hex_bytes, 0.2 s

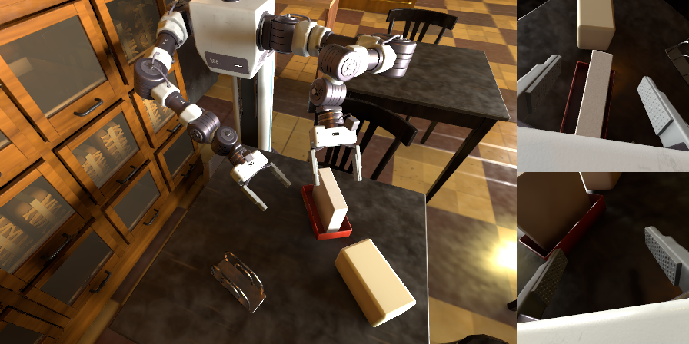R 48 635 479, 69 40 -60, -66 0 -75, 104. L 203 524 446, 10 65 -75, -99 -1 -14, 102. Camera 1419, 0 74 67, 100 0 0

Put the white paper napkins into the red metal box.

8008008008008008000008E780A77280080080000E
